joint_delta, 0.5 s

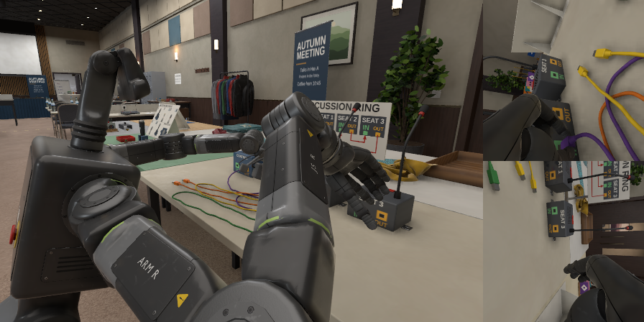R joints 123 89 -72 128 69 -84 -6, 469 -438 166, 31 -60 -74, 89 46 0, 96, tips 15 -12 123, 21 106 124, 4 106 125, -13 107 122, -28 104 102. L joints 107 15 -84 74 77 -44 -26, 700 -66 46, 54 -2 -84, -17 98 -13, 4, tips 13 -32 124, 17 -56 126, 7 -45 62, -10 -43 56, -22 -42 51. Torso joints 109. Base. Camera 15 -660 365, 58 77 -24, 80 -60 0

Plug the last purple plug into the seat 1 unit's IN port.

Rt500500500 L494485507464510503494496t503484494i502516494m500500500r500500500l501500500 B500500500
